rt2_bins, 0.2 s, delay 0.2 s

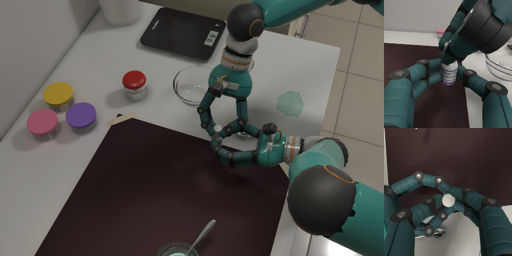R 623 39 120, 4 49 -87, 100 -9 0, 7, tips 0 -14 144, 12 9 144, -12 12 144. L 619 42 84, 98 7 -18, 7 -100 -1, 18, tips 0 19 146, 12 -15 144, -12 -16 144. Camera 482 519 852, 22 -52 -82, -94 -35 -3

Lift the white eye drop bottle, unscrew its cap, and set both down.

0 128 129 128 129 128 158 255 128 128 128 128 128 129 128 128 128 128 128 128 128 128 128 250 128 128 128 128 128 128 128 128 128
